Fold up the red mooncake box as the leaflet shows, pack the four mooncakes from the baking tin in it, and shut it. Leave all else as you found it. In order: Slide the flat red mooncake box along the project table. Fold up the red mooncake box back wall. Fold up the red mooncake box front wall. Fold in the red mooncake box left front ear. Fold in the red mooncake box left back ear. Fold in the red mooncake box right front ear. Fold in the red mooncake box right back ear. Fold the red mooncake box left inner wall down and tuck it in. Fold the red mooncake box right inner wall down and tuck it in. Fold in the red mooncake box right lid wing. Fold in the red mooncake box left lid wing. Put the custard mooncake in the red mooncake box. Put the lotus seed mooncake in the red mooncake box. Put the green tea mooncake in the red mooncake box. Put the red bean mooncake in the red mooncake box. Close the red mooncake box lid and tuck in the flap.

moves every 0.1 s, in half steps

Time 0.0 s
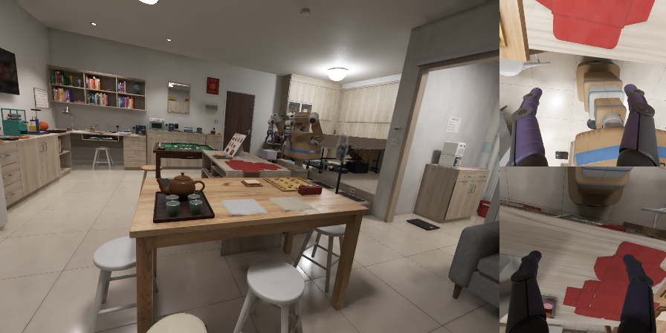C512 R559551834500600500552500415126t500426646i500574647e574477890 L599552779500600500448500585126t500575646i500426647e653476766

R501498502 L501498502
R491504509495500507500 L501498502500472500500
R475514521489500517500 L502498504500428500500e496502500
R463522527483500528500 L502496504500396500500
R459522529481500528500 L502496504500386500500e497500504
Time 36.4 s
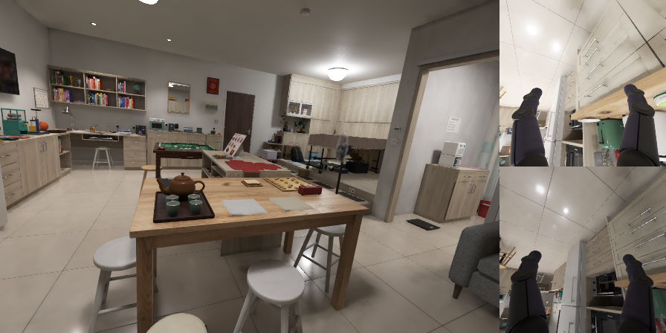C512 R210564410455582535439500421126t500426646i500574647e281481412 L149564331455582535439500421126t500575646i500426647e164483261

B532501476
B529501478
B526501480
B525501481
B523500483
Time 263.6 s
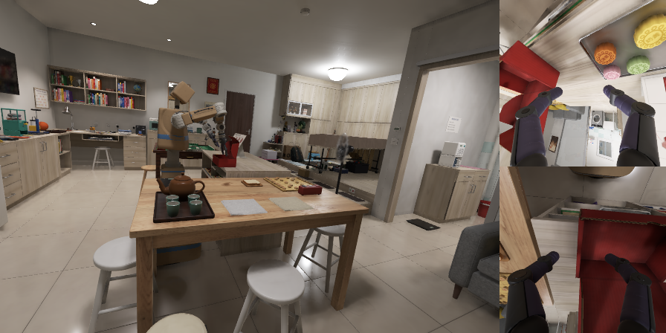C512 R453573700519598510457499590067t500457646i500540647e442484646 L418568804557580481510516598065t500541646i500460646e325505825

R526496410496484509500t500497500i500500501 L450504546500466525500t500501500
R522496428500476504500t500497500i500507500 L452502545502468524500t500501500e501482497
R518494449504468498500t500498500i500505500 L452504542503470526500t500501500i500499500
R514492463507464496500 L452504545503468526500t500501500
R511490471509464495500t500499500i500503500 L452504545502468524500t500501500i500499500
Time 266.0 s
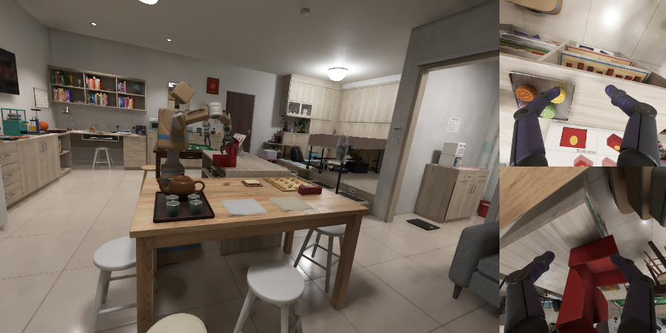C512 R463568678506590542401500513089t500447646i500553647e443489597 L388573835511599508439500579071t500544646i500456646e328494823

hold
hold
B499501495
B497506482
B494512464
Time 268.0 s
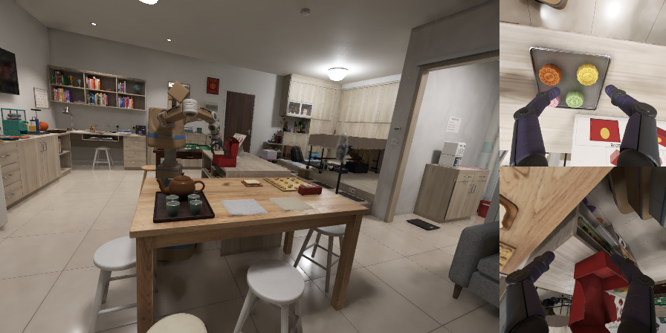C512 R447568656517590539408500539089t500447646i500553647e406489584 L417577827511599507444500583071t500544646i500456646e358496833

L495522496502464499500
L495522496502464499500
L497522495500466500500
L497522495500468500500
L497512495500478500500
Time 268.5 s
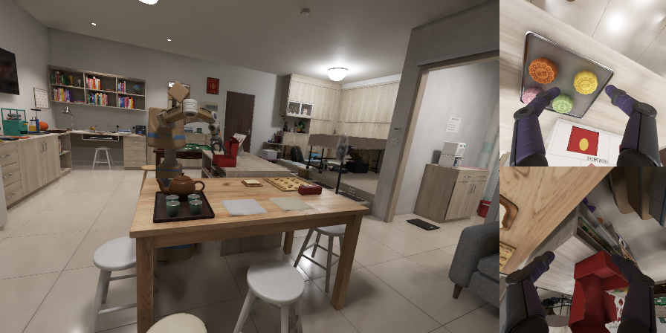C512 R447568656517590539408500539089t500447646i500553647e406489584 L416584826508599511422500562071t500544646i500456646e361498832

L498502496
hold
hold
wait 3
L498494501
hold
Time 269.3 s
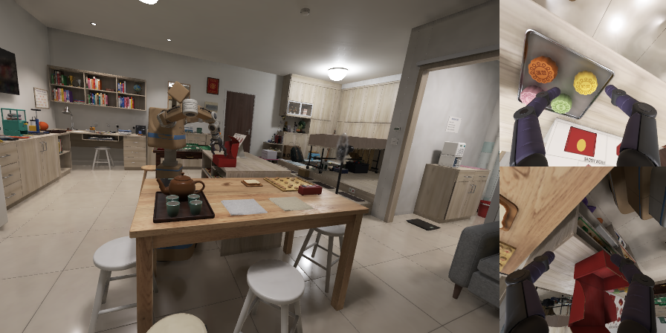C512 R447568656517590539408500539089t500447646i500553647e406489584 L416583827508599511421500561071t500544646i500456646e362498832

L499496498
hold
hold
L498510505500486500500
L502522512500474500500
L504526516500468500500
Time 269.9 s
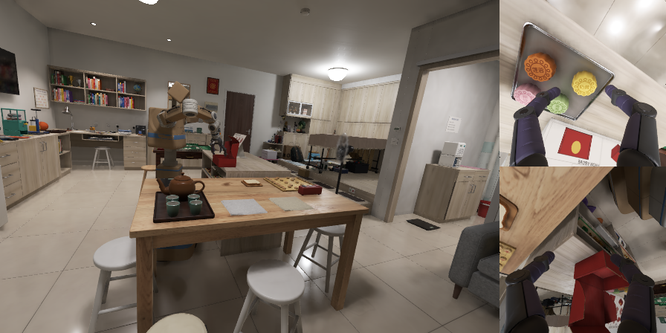C512 R447568656517590539408500539089t500447646i500553647e406489584 L416586828507599512416500553071t500544646i500456646e363500831

L503524514502470499500
L501526511501478497500
L501526506499488498500e511508496
L498526505500494500500e511508496
L500524504e511510496
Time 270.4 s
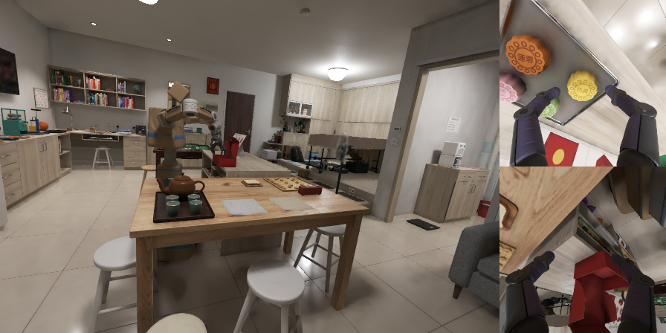C512 R447567656517590539408500539089t500447646i500553647e406489584 L418594831505599513408500539071t500544646i500456646e366502830

L498514501e511504494
Le507500496
hold
L497496499t500495500i500505500
hold
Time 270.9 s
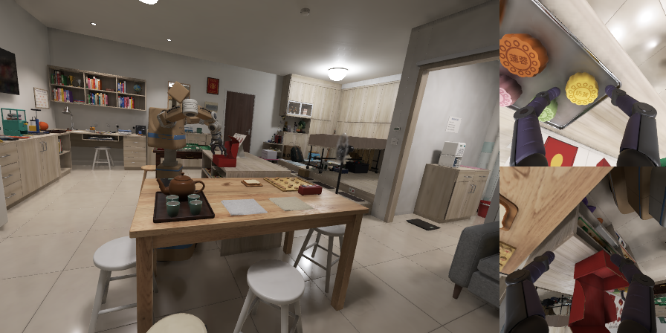C512 R447568656517590539408500539089t500447646i500553647e406489584 L418596831505599513408500538070t500543646i500457646e366503830

Lt500495500i500505500
Lt500495500i500505500
Lt500495500i500505500
Lt500495500i500505500
Lt500495500i500505500
Lt500495500i500505500
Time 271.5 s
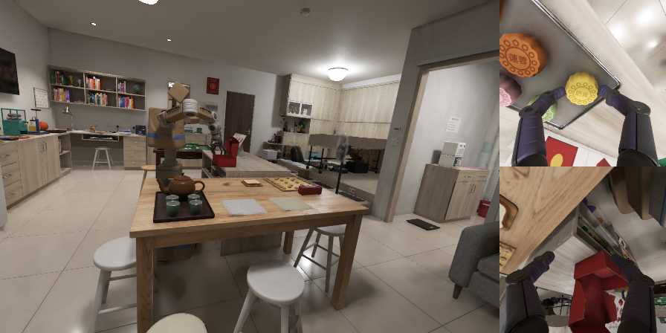C512 R447568656517590539408500539089t500447646i500553647e406489584 L418596831505599513408500538050t500533646i500466646e366503830

Lt500495500i500505500
Lt500499500i500501500
Lt500497499i500506499
Lt500495499i500509499
hold
Lt500494499
Li500508498
Lt500494499
hold
L498494496
L497474495
L499450489500502500500
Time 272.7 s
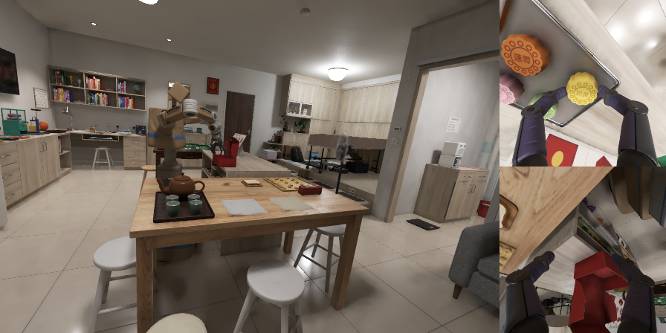C512 R447568656517590539408500539089t500447646i500553647e406489584 L418594831505599513408500538044t500530646i500469646e366502830

L500432470500508500500
L500426445500516500500
L502444426500526500500e515462485
L506468415500534500500e526460477
L506482412500536500500e532474475
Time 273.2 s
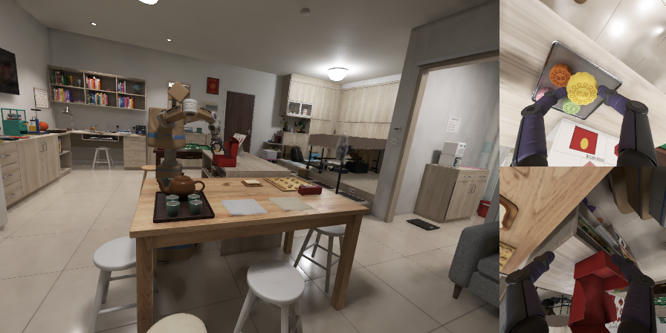C512 R447568656517590539408500539089t500447646i500553647e406489584 L419580815508599512418500557044t500530646i500469646e367494828

L506482408500538500500e536482473
L506482408498538501500e537486473
L507484409498538501500e541484466
L507484409498538501500e541482463
L505484410500538500500e542484461
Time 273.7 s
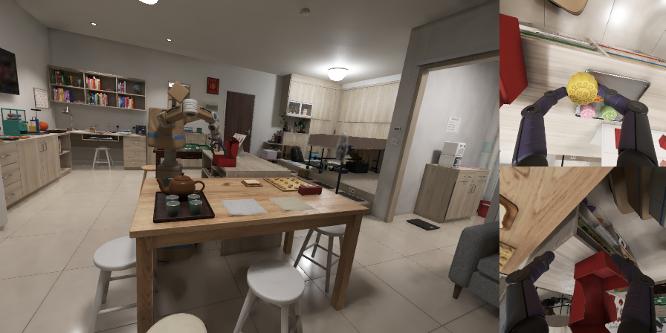C512 R447568656517590539408500539089t500447646i500553647e406489584 L421577793511599509439500579044t500530646i500469646e376489820

L505484413500538500500e540484460
L507486409498538501500e542484452
L513484404498536501500e546484443
L517488399498530501500e552490433
L525492397499520498500e553492423
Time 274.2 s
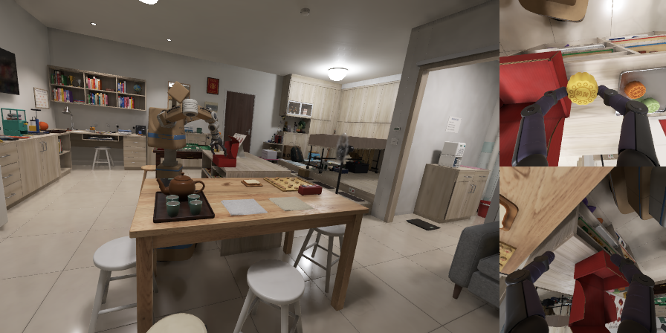C512 R447568656517590539408500539089t500447646i500553647e406489584 L424574766513599505469499595044t500530646i500469646e388485806

L533496398499512498500e551496415
L536498396500508500500e549500407
L535498398500506500500e542506406
L536496400499504498500e534508404
L537498397497504499500e527510400
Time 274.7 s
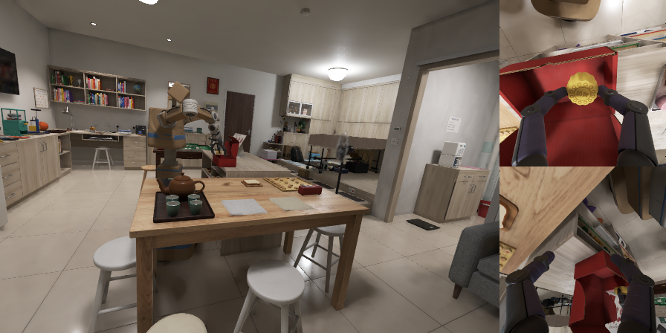C512 R447568656517590539408500539089t500447646i500553647e406489584 L433574741513599504475499597044t500530646i500469646e399485782

L537498397497506499500e520510395
L535504403499506498500
L531528428499506498500
L527556458499506498500
L517568486499506498500
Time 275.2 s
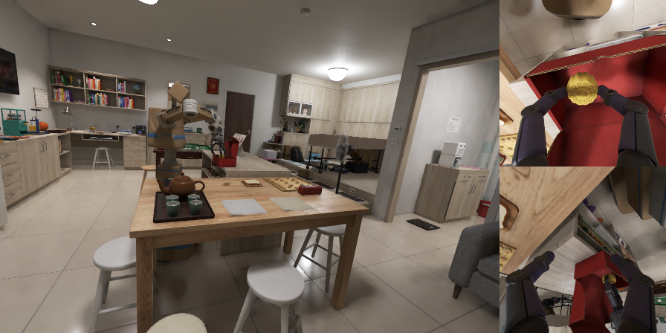C512 R447568656517590539408500539089t500447646i500553647e406489584 L443582719513599503480499598044t500530646i500469646e403491758

L510566501
L503552505499502498500
L499538503499502498500
L497530504
L497526504t500496499i500506499
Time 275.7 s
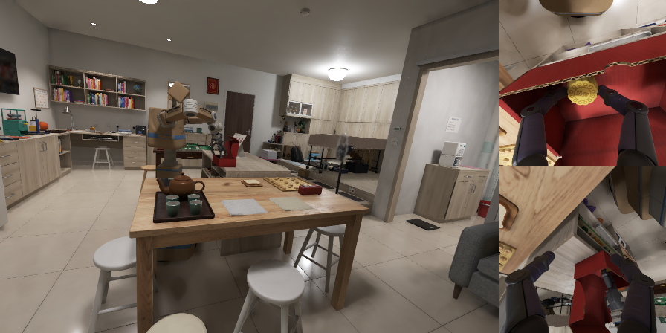C512 R447568656517590539408500539089t500447646i500553647e406489584 L444594719513599503482500598044t500530646i500469646e405500756

L496514502t500499500i500502500
L496504502t500501500i500499500
Lt500503500i500497500
Lt500505500i500495500
Lt500509500i500492500
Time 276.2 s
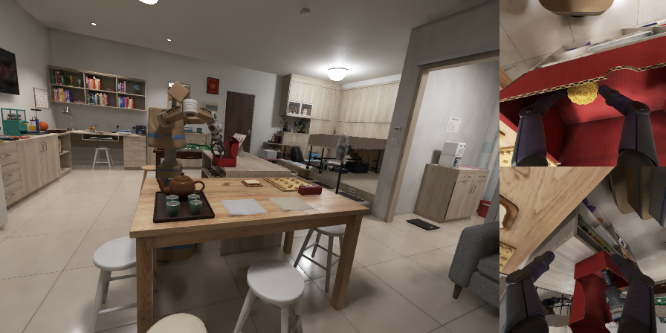C512 R447568656517590539408500539089t500447646i500553647e406489584 L444596719514599503482500598052t500534646i500466646e405502756

Lt500507500i500494500
Lt500504500
Li500499500
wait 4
L496498505
hold
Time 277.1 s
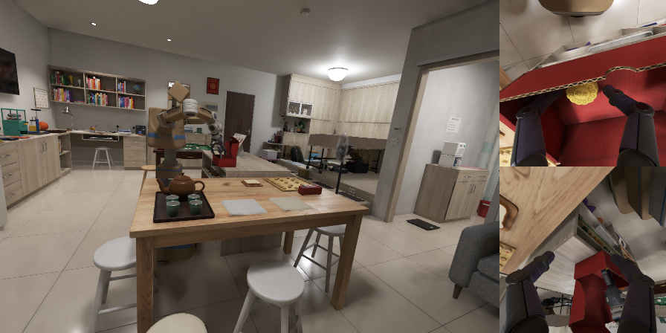C512 R447568656517590539408500539089t500447646i500553647e406489584 L444596720513599503482500598062t500540646i500461646e405502757

hold
L496496502
hold
L496492502
L496470502
L496444502
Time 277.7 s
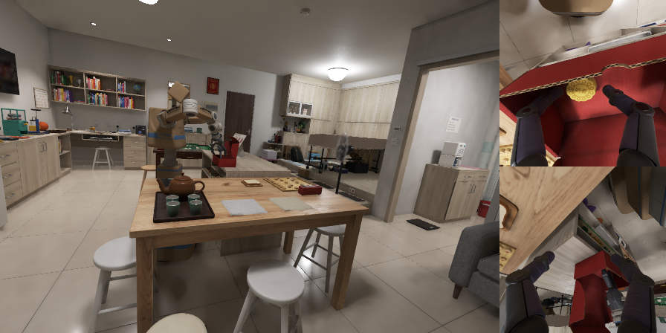C512 R447568656517590539408500539089t500447646i500553647e406489584 L444594720514599503482500598062t500540646i500461646e405500757

L491416500500498500500
L483404507500494500500t500501500i500499500
L472422536500492500500
L464448568500492500500t500502500i500498500e485448568
L459474591500494500500t500501500e482460588
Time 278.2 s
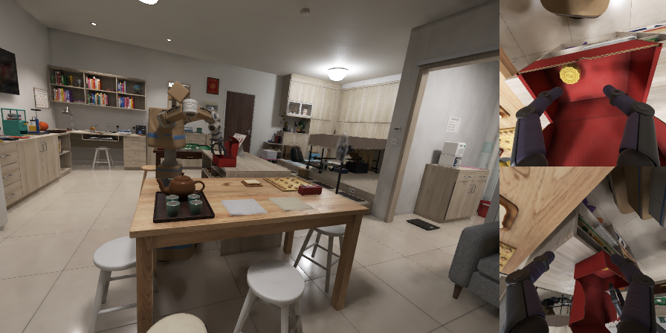C512 R447568656517590540408500539089t500447646i500553647e406489584 L439575726514599503477500597064t500541646i500460646e402486767

L458490601501496502500t500502500i500498500e480478593
L458498606501494502500e478492597
L458498603501494502500t500502500i500498500e472496593
L458498603501494502500e464496593
L458498603t500502500i500498500
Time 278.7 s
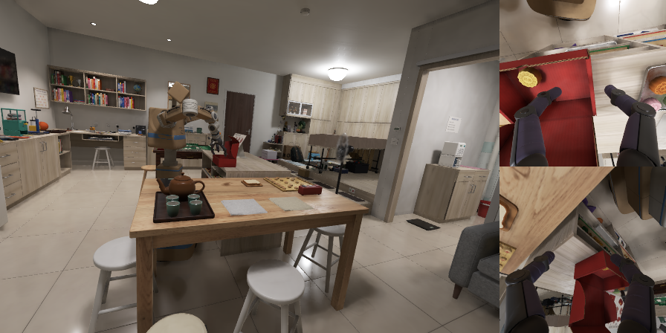C512 R447568656517590540408500539089t500447646i500553647e406489584 L429573752514599504473500596068t500543646i500458646e395483793

L462500605501500502500t500501500
L470502603501506502500
L482510604501516502500
L495516603500528500500
L504520598500534500500e451522557
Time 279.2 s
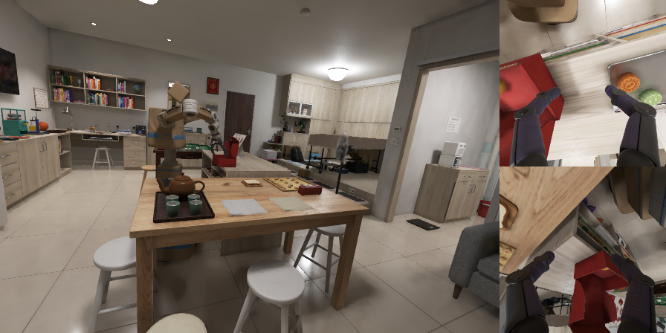C512 R447568656517590539408500539089t500447646i500553647e406489584 L424576782514599501486501599070t500544646i500457646e381487815

L506520597502536499500e456520545
L508520598502538499500
L507518596502538499500e466534534
L507520596502538499500
L506520590502536499500
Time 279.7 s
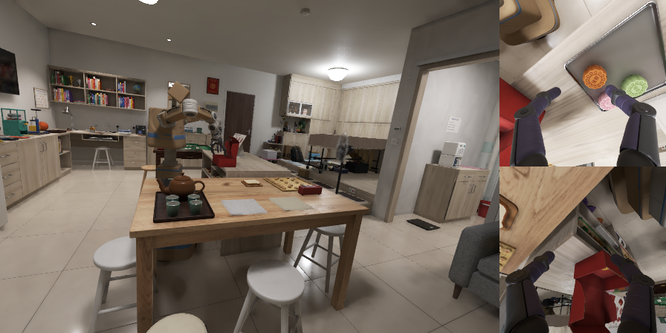C512 R447568656517590539408500539089t500447646i500553647e406489584 L426582805514599497517501599070t500544646i500457646e369494826

L504510557502524499500
L499502519
hold
hold
hold
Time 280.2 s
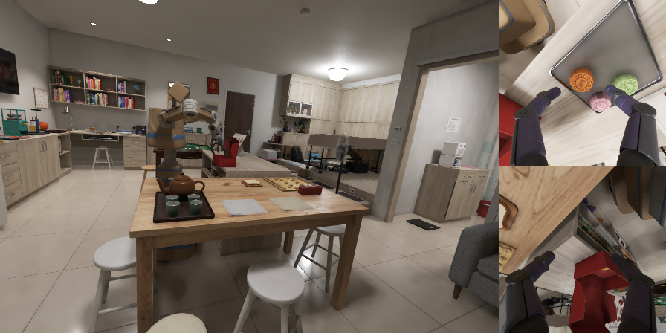C512 R447568656517590539408500539089t500447646i500553647e406489584 L427584813513599496527500596070t500544646i500457646e368495828

hold
L498496496
L499496494
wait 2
L499496498
hold
L499504498
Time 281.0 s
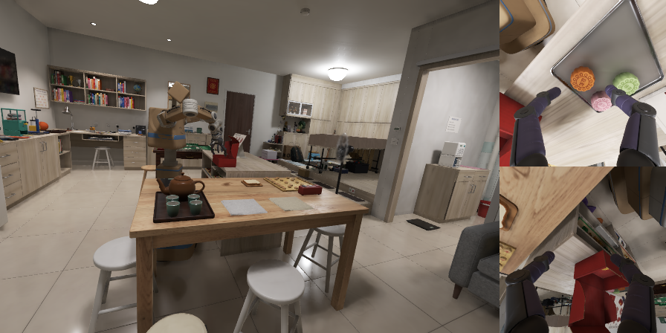C512 R447568656517590539408500539089t500447646i500553647e406489584 L427584812513599496527500596070t500544646i500457646e368495828

L501526497
L503542496
L503540496
L504532498
L503528496
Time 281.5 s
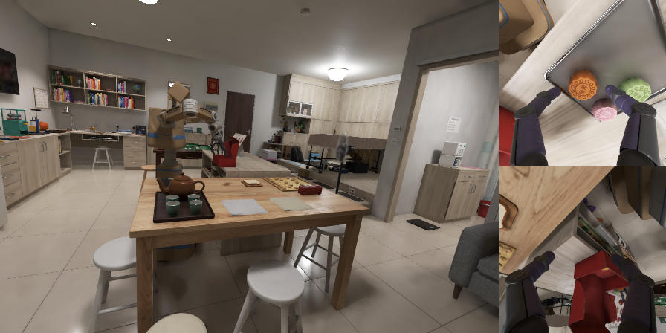C512 R447568656517590539408500539089t500447646i500553647e406489584 L428593812513599496527500596070t500544646i500457646e371499827

L501522497
L499510498
hold
hold
Lt500495500i500505500
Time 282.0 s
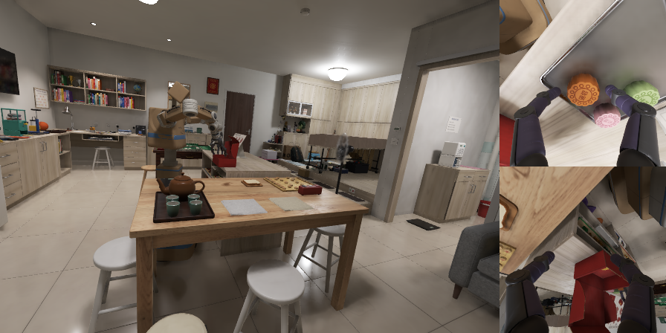C512 R447568656517590539408500539089t500447646i500553647e406489584 L428596812513599496527500596070t500544646i500457646e372501827

hold
Lt500495500i500505500
Lt500495500i500505500
Lt500495500i500505500
Lt500495500i500505500
Lt500495500i500505500
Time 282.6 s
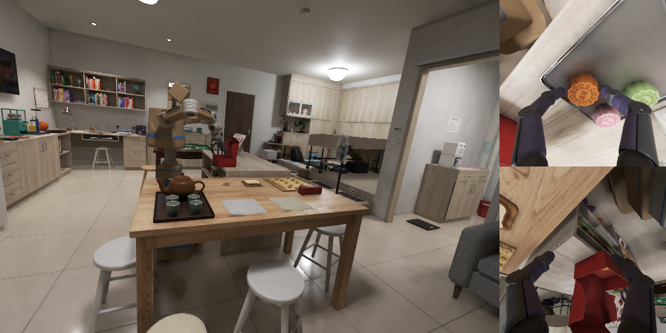C512 R447568656517590539408500539089t500447646i500553647e406489584 L428596812514599496527500596055t500535646i500465646e372501827

Lt500495500i500505500
Lt500495500i500505500
Lt500499500i500501500
Lt500496499i500506499
Lt500495498i500509498
hold
Lt500494499i500509498
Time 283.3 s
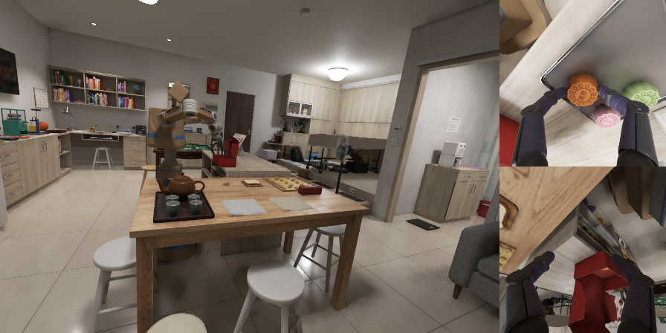C512 R447568656517590539408500539089t500447646i500553647e406489584 L428596812513599496527500596045t500531646i500469646e372501827

hold
hold
L498472496
L497446490
L496426468500492500500
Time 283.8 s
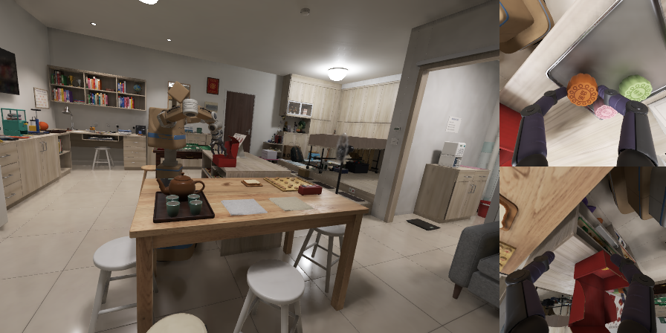C512 R447568656517590539408500539089t500447646i500553647e406489584 L428589810514599496526500597045t500530646i500469646e371499827

L491426443500484500500
L489440422500474500500
L486462412500466500500
L487474407498462501500
L487478407498462501500
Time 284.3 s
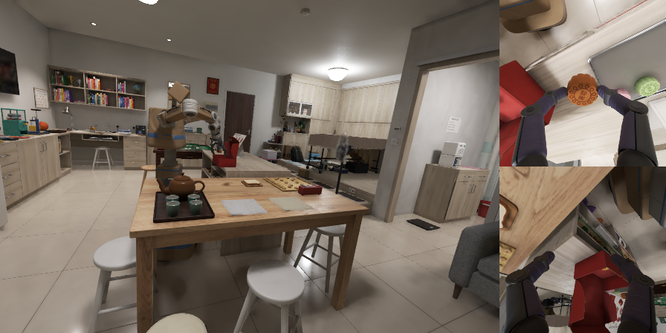C512 R447568656517590539408500539089t500447646i500553647e406489584 L426578789515599500499500600045t500530646i500469646e375492822

L486476405498460501500e551472447
L487478407498462501500e549458436
L495480400498470501500e554462424
L506486394498480501500e558478415
L522490390
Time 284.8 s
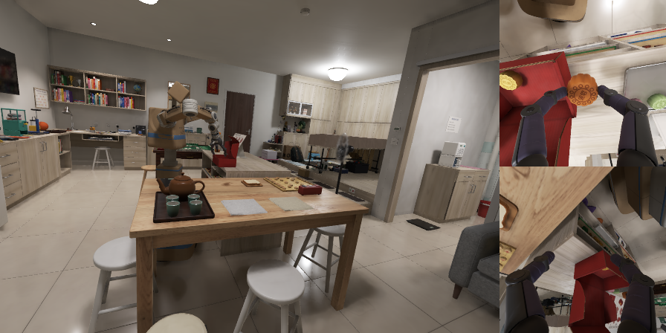C512 R447568656517590539408500539089t500447646i500553647e406489584 L425574763514599504473500596045t500530646i500469646e389484805

L532496396500500500500
L536498396500506500500
L534504401499508498500
L531528424497510499500
L527554449497510499500
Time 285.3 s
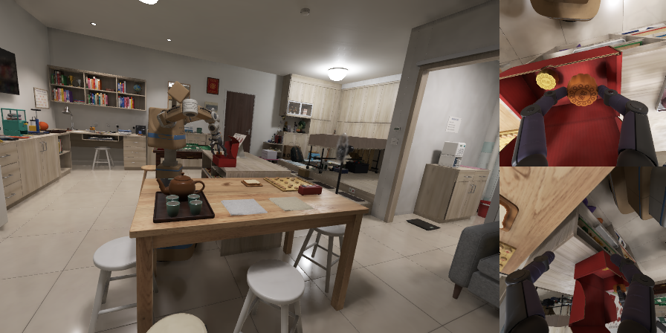C512 R447568656517590539408500539089t500447646i500553647e406489584 L434578739513599503479500598045t500530646i500469646e400486781

L518568479499508498500
L509566500
L503554505499502498500
L500540504
L498530501
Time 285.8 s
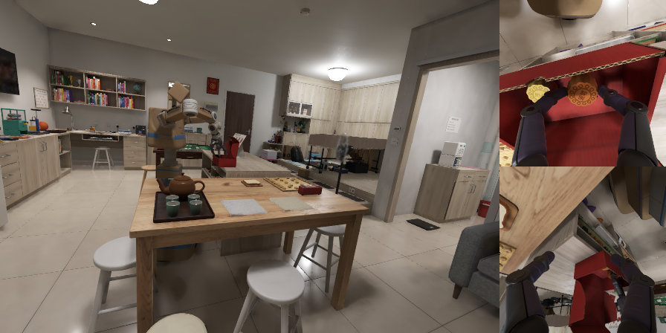C512 R447568656517590539408500539089t500447646i500553647e406489584 L437592737514599503482500598045t500530646i500469646e404497777

L496526502t500496499i500506499
L497516504t500499500i500502500
Lt500501500i500499500
Lt500503500i500497500
Lt500505500i500495500
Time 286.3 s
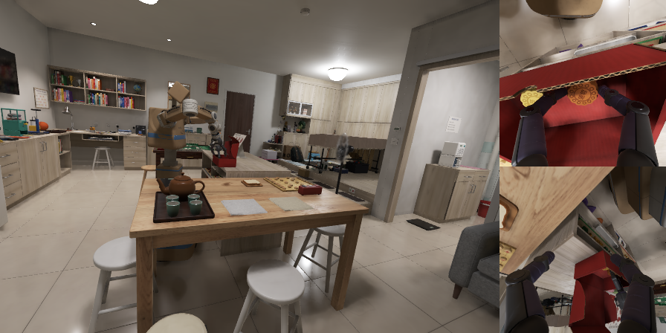C512 R447568656517590539408500539089t500447646i500553647e406489584 L437596738514599503482500598049t500532646i500467646e404500777

Lt500509500i500492500
Lt500507500i500495500
Lt500504500i500497500
hold
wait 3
L496498505
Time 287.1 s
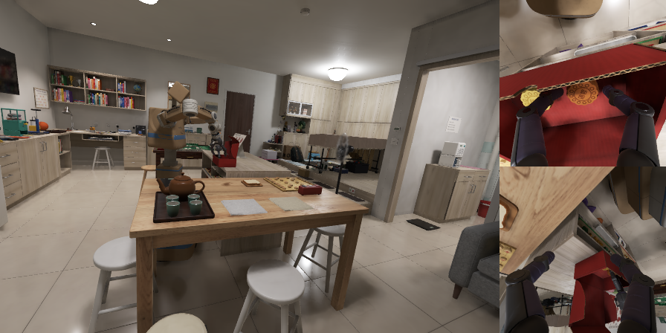C512 R447568656517590539408500539089t500447646i500553647e406489584 L437596738514599503482500598062t500540646i500462646e404500777

hold
hold
hold
L496470502
L496440500
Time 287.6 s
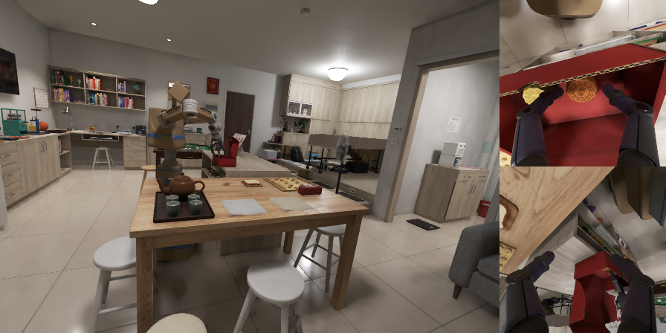C512 R447568656517590539408500539089t500447646i500553647e406489584 L437594738514599503482500598062t500540646i500462646e404499778

L491416500500498500500
L484408504500494500500t500501500i500498500e482436508
L474422535500492500500e473432529
L464448568501492502500t500503500i500497500e466448558
L460472593501492502500t500502500
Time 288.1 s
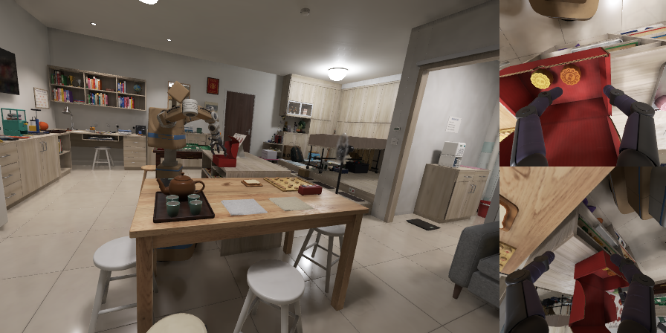C512 R447568656517590540408500539089t500447646i500553647e406489584 L431574747514599503477500597066t500541646i500460646e398484785

L462490601500492500500t500503500i500497500
L462496605500492500500
L465500606t500502500i500498500
L478504606501504497500e446510580
L493510604501512493500i500499500e441514576
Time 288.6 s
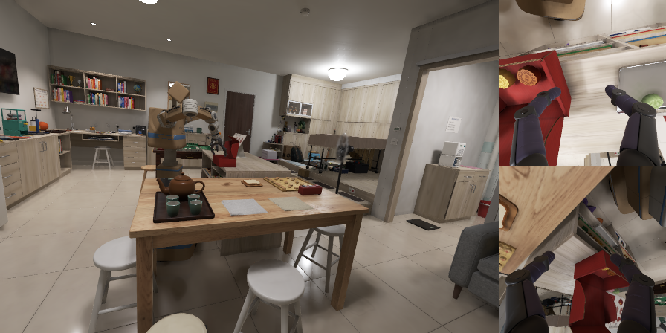C512 R447568656517590539408500539089t500447646i500553647e406489584 L424574771515599503474501596070t500544646i500457646e385484809

L506512606501518490500
L512514605501522490500
L515516606503524489500
L516516603502524487500
L515514606502524487500
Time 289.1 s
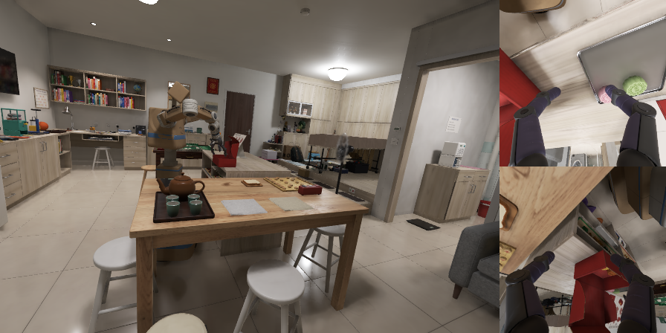C512 R447568656517590539408500539089t500447646i500553647e406489584 L428579802525597499495502600071t500544646i500457646e368492827

L514514604502524487500
L517514605502526487500e455544530
L517516605502526487500e464542522
L515516606502524487500
L514514600502522487500
